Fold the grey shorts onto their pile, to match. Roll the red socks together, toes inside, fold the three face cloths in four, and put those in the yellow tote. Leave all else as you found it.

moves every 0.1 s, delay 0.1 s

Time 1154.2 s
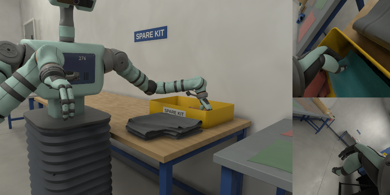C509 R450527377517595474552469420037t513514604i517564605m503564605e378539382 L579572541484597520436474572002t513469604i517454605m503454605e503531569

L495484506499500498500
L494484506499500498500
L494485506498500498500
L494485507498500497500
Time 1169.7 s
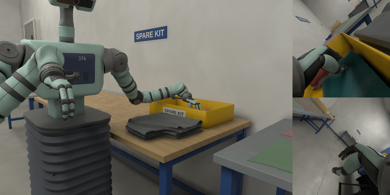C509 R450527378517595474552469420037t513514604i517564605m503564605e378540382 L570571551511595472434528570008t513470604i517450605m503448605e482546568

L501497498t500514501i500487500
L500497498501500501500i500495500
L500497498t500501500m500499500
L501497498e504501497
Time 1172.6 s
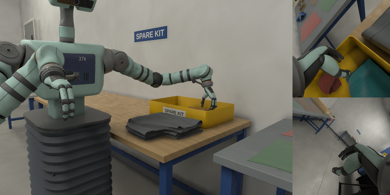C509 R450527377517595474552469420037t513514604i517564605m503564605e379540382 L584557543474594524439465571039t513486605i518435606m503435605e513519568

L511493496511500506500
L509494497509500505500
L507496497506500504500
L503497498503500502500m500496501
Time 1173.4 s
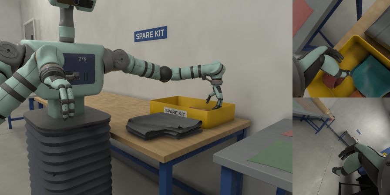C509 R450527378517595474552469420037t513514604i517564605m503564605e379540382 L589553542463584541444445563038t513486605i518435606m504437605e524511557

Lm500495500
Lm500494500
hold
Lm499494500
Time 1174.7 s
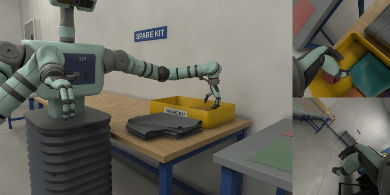C509 R450527377517595474552469420037t513514604i517564605m503564605e379540382 L587553546466586539440449561041t513486605i518435606m503431606e520511562

L491496511499489493500m500504500
L493496509499487492500
L494497508499486492500
L494497507499486492500
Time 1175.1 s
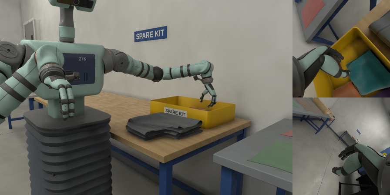C509 R450527377517595474552469420037t513514604i517564605m503564605e379540382 L584552551470590532425457550039t513486605i518435606m503435606e513511571

L494497507500487492500e485508510
L494497506500487491500
L495497506500487491500
L495498506500487492500
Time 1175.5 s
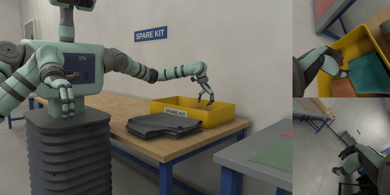C509 R450527378517595474552469420037t513514604i517564605m503564605e378539382 L582551553476594526411469533039t513486605i518435606m503435606e506514577

L495498506499486492500
L496498506499486493500
L496499506498486495500
L496499506498485496500
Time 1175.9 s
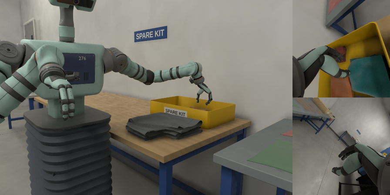C509 R450527377517595474552469420037t513514604i517564605m503564605e378540382 L581551556482596520403479514039t513486605i518435606m503435606e500517580

L497500506498485496500
L497501505498485496500
L496501506498485495500
L496502506498485495500
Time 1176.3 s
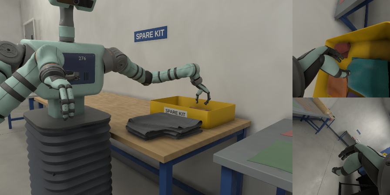C509 R450527378517595474552469420037t513514604i517564605m503564605e378540382 L580552558484598513401485491039t513486605i518435606m503435606e498518581

L497502506498485496500
L497502505498485496500
L497503505498485495500
L497504505498485495500e496511497
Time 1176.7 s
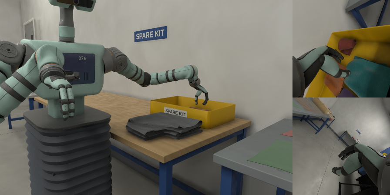C509 R450527378517595474552469420037t513514604i517564605m503564605e378540382 L579554560489599506405491469039t513486605i518435606m503435606e495520582

L497504505498485495500
L498504505498485496500
L498504505498486496500
L498503504498489496500
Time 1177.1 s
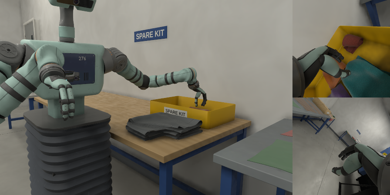C509 R450527377517595474552469420037t513514604i517564605m503564605e378540382 L579556562494600501413496451039t513486605i518435606m503435606e493524581

L498502502499492497500
hold
L499499500500499500500
hold
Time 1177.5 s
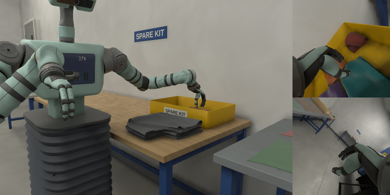C509 R450527378517595474552469420037t513514604i517564605m503564605e378540382 L579558563498600499420498440039t513486605i518435606m503435606e493526580

hold
L500499502498500502500t500503500i500498500m500498500
L503500503496500504500t500505500i500495500m500495500
L505502504494500506500
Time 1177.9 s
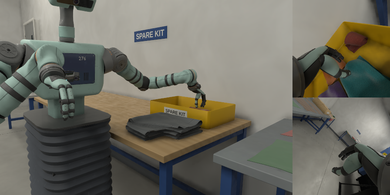C509 R450527377517595474552469420037t513514604i517564605m503564605e378540382 L579559563496600497420495440041t513487605i518434606m503434606e493526580

L506504504492500509500
L506506504491500510500t500502500
L505506504491500509500
L503507503492500509500
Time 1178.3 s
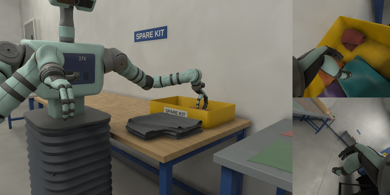C509 R450527378517595474552469420037t513514604i517564605m503564605e378540382 L582561565484598486421479442048t513491605i518430606m503430606e499525577

L502507502492500509500
L501508502493500508500
L499509501494500506500
L498510500495500505500
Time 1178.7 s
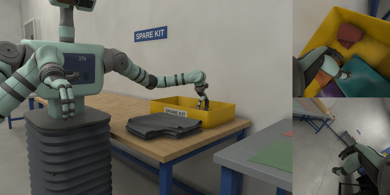C509 R450527378517595474552469420037t513514604i517564605m503564605e378540382 L583566565470592473426460446049t513491605i518430606m503430606e504523574

L498511499496500504500
L498509499497500503500
L498506499498499502500
L498502500
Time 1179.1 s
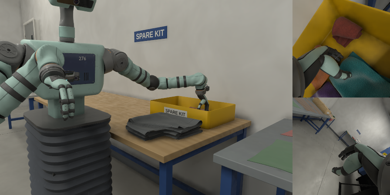C509 R450527378517595474552469420037t513514604i517564605m503564605e378540382 L582571565464588468429452449049t513491605i518430606m503430606e506524571

L498499500500500501500
hold
hold
L498498500t500498500i500502500m500504500
L497498501t500495500i500504500m500506500
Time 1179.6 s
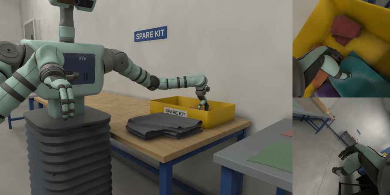C509 R450527378517595474552469420037t513514604i517564605m503564605e378540382 L582571565463587468430451448049t513491605i518430606m503430606e507524570

Li500504500
L497498501t500496500i500505500m500506500
L497498501t500496500i500505500m500506500
L497498501t500496500i500506500m500506500
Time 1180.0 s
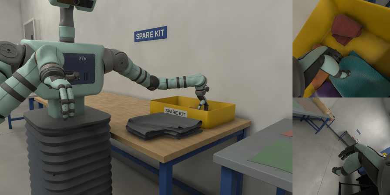C509 R450527378517595474552469420037t513514604i517564605m503564605e378540382 L581571565463587468430451448039t513487605i518434606m503436606e506525571

L497498500t500495500i500506500m500506500
Lt500495500i500506500m500506500
L498497500t500495500i500506500m500506500
Lt500495500i500506500m500506500
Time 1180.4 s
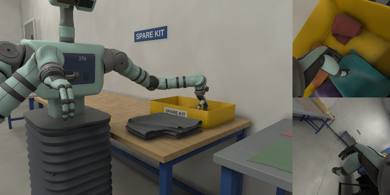C509 R450527378517595474552469420037t513514604i517564605m503564605e378540382 L581571565463587468430451448027t513482605i518441606m503444606e506525571

Lt499494500i500506500m500506500
Lt499494500i500506500m500507500
Lt500494499i500507499m500507499
Lt500494499i500507499m500507499
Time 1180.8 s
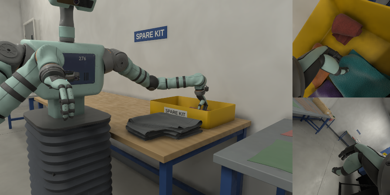C509 R450527378517595474552469420037t513514604i517564605m503564605e378540382 L581571565463587468430451448014t513476605i518448606m503451606e505525572

Lt500494500i500506500m500506500
Li500505500m500506500
Lt500494500i500506500
Lt500493499i500507498m500505498
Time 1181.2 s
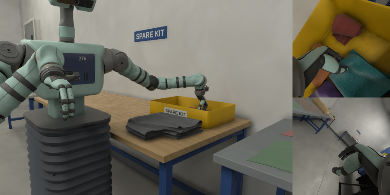C509 R450527378517595474552469420037t513514604i517564605m503564605e378540382 L581571565463587468430451448004t513473605i518454606m503457607e505525572

Lt500496498
Lt500491498i499504499
Lt501486496i498506498m501505497
Lt501482495i498508497m501506497
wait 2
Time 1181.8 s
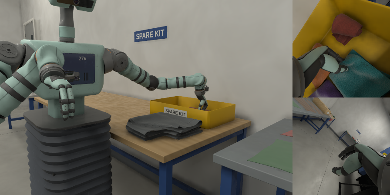C509 R450527378517595474552469420037t513514604i517564605m503564605e378540382 L581571565463587468430451448002t512473606i518457606m503459606e505525572

L498497501499499498500
L498495501497498497500
L497494502496497496500
L496493502495497496500
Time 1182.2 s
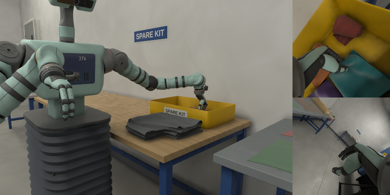C509 R450527377517595474552469420037t513514604i517564605m503564605e378540382 L580570565467587464429452448002t512473606i517457606m502460606e504525572

L497492502494496495500
L497492502494496495500
L497492502494496495500
L497492502495496495500
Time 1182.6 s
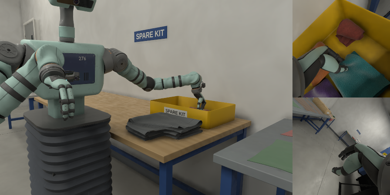C509 R450527378517595474552469420037t513514604i517564605m503564605e378540382 L580568566474586457429453448002t512473606i517457606m502460606e500526575

L497493502496497496500
L497495502497498497500
L498497501
hold
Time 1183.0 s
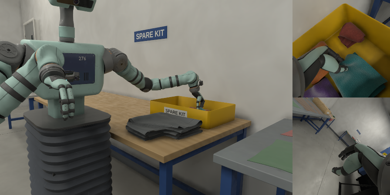C509 R450527378517595474552469420037t513514604i517564605m503564605e378540382 L579566566482585450428454448002t512473606i517457606m502460606e496528577

L499498499499500500500
hold
hold
L498496500499499500500
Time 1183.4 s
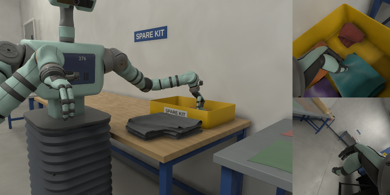C509 R450527377517595474552469420037t513514604i517564605m503564605e378540382 L579566566482584449428453448002t512473606i517457606m502460606e496528576

L497495500497498500500
L496493499495498501500
L495491499493498502500
L495491499492497502500
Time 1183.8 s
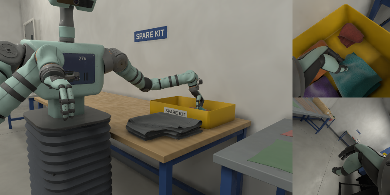C509 R450527378517595474552469420037t513514604i517564605m503564605e378540382 L579564566482581444430450449002t512473606i517457606m502460606e496528577

L496492499493497501500
L496493499494498501500
L496494500496499501500
hold
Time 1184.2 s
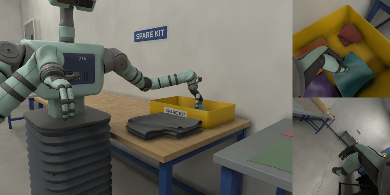C509 R450527378517595474552469420037t513514604i517564605m503564605e378540382 L577561565483575436433443452002t512473606i517457606m502460606e495527578

L499497500499500500500
L499498499
hold
hold
hold
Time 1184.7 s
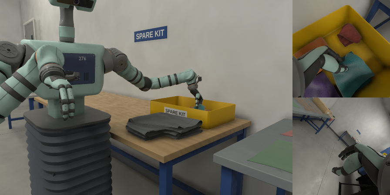C509 R450527378517595474552469420037t513514604i517564605m503564605e378540382 L577561565483574435433442453002t512473606i517457606m502460606e495527578

L500499500
L502501499
L504503498
L504505497
L504505497
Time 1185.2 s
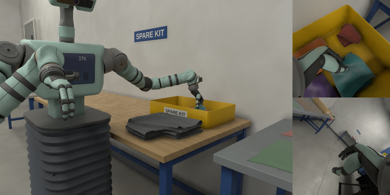C509 R450527378517595474552469420037t513514604i517564605m503564605e378540382 L578561565483574435433442453002t512473606i517457606m502460606e496527577

L504506499
L503506500501500500500
L502506500502501501500
L502507501503502502500
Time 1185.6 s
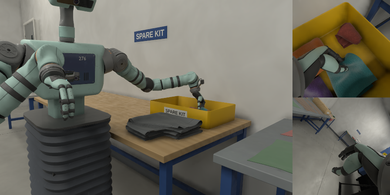C509 R450527378517595474552469420037t513514604i517564605m503564605e378540382 L581565564482574435434442452002t512473606i517457606m502460606e498528575

L502507501503503502500
L501506500503503502500
L501506501504503503500
L500505501505504504500
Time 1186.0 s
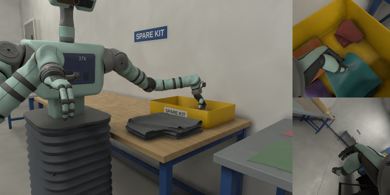C509 R450527378517595474552469420037t513514604i517564605m503564605e378540382 L582569564477576439434442453002t512473606i517457606m502460606e502527573

L500504502505505504500
L499502501504504503500
L499501501503503502500
hold
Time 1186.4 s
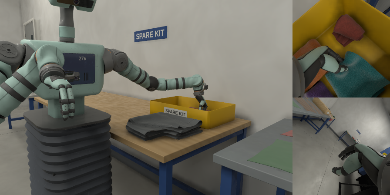C509 R450527378517595474552469420037t513514604i517564605m503564605e378540382 L582572565470578445434441453002t512473606i517457606m502460606e506526571

L498498501501500501500
hold
L499498500
hold
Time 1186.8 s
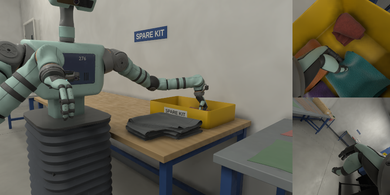C509 R450527378517595474552469420037t513514604i517564605m503564605e378540382 L582572565467579448435441453002t512473606i517457606m502460606e506525570

hold
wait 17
L499497500t501489497i500502499m501499499
L499497500500501499500t501502498i501488501m500487500
L499497501t501510499i500481501m500480500
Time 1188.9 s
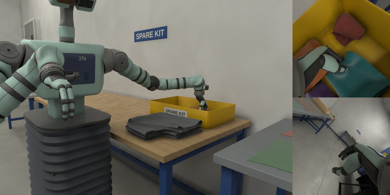C509 R450527378517595474552469420037t513514604i517564605m503564605e378540382 L582572565467579448434441453003t512472606i517456606m503458606e507525570

L499497501t500513499i500481499m501484499
L500497501i500488498m501487499
Lt500505500i500496499m501494500
Lm500497500
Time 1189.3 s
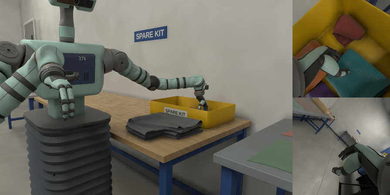C509 R450527378517595474552469420037t513514604i517564605m503564605e378540382 L582572566467579448434441453033t513484604i518437605m503439605e507525570

L499497500501499499500
L499497501
L499497501
L500497500
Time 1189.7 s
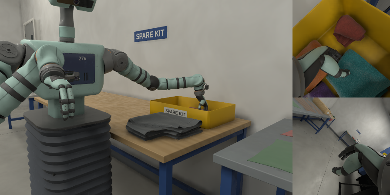C509 R450527378517595474552469420037t513514604i517564605m503564605e378540382 L583571566468579448434442452035t513485605i518437605m503437605e506525571

hold
hold
hold
L500497501501501499500
L501497502503501498500
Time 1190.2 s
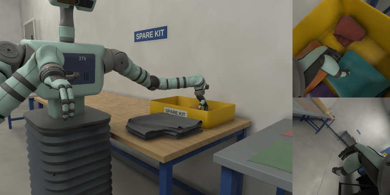C509 R450527377517595474552469420037t513514604i517564605m503564605e378540382 L583571566468580448434443452035t513485605i518437605m503437605e507524570

L502496503504501498500
L503495503505501497500
L503493502506501497500
L501491501507501497500e498501501
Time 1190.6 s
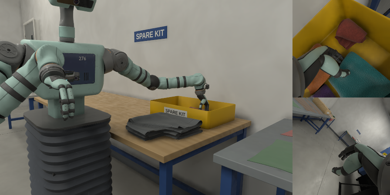C509 R450527378517595474552469420037t513514604i517564605m503564605e378540382 L585570567470584454431448450035t513484605i518437605m503437605e507524571

L500488500507502496500
L499485500508502496500
L499483499509502496500
L499481498509502496500
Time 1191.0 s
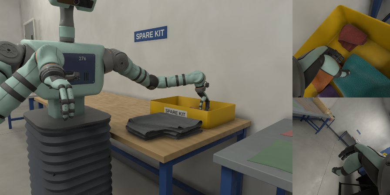C509 R450527378517595474552469420037t513514604i517564605m503564605e378540382 L585565568474590466427459446035t513484605i518437605m503437605e505524572

L498480498508502496500
L497480497507501496500
L496478495507501496500
L496477493506501497500
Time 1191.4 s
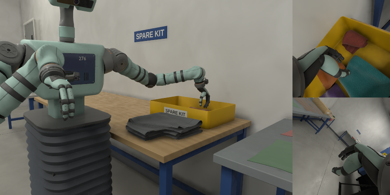C509 R450527378517595474552469420037t513514604i517564605m503564605e378540382 L585558567479595478423470443035t513484605i518437605m503437605e503521576

L496480494505501497500
L496485495504500498500
hold
L498496499
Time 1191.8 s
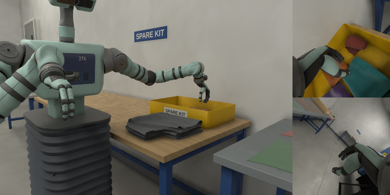C509 R450527377517595474552469420037t513514604i517564605m503564605e378540382 L584551565483597485422478441035t513484605i518437605m503437605e502518578

hold
L499498500
Rt500498500i500503500m500503500 Lt500502500i500498500m500497500
Rt500492500i500508500m500508500 L497494501499502500500t500508500i500492500m500492500
Rt500487500i500514500m500514500 L495489502499503500500t500513500i500487500m500487500
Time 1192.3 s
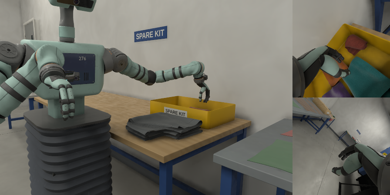C509 R450527378517595474552469420037t513514604i517564605m503564605e378540382 L584551564483597485422477442035t513485605i518437605m503437605e503517578

Rt500483500i500517500m500517500 L493485502498505500500t500517500i500483500m500484500
Rt500482499i500514500m500518500 L491482502498506500500t500518499i500485500m500482500
Rt500487499i500510499 L490482503498506500500t500514498i500486498m500486500
Ri500506499 L489482504497506501500
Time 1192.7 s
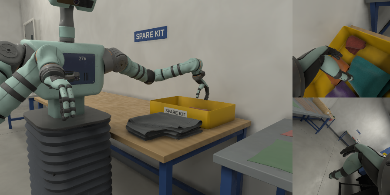C509 R450527378517595474552469420074t513497605i517583606m503583606e378540382 L582545565482597484418476448071t513502605i518418606m503419606e501516580

Ri500503499 L489483504497507501500t500504499i500496499
L489484503498507501500
L489484504498508501500e495500503
L488485504497510501500
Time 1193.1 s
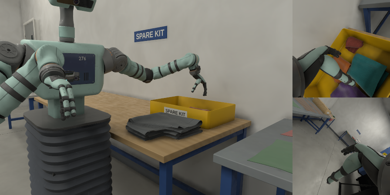C509 R450527378517595474552469420080t513490603i518588604m503589605e378540382 L577538567479596482414473457081t512511603i518410604m503411605e498514583

L487486504497510501500
L487486505498510501500
L487486506497510501500
L486486506497510502500
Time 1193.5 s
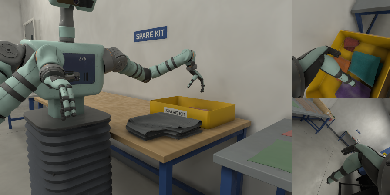C509 R450527378517595474552469420080t513490603i518589604m503589605e378540382 L572533569475595482409471472081t512511603i518411604m503411605e495513585

L485487506498510502500
L485488506498511501500
L485489507497511501500
L485489507497510501500
